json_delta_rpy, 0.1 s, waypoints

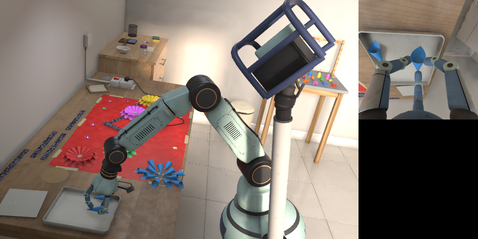R 510 162 822, 19 4 -98, 44 89 12, 32, tips 0 -24 148, 18 11 145, -23 13 147. Base. Camera 218 1137 1722, 4 -89 -45, -99 -11 13

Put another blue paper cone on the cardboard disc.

{"arm": {"position": {"x": -36.1, "y": -78.3, "z": 8.2}, "rotation": {"roll": 0.2, "pitch": 4.8, "yaw": -33.0}, "grip": 0.21, "thumb": {"thumb_x": 0.0, "thumb_y": 1.3, "thumb_z": -0.7}, "index": {"index_x": -2.1, "index_y": -1.9, "index_z": -0.4}, "middle": {"middle_x": -0.2, "middle_y": 0.6, "middle_z": 0.0}}, "base": {"forward": 0.0, "left": -0.4, "turn_left": 0.0}}
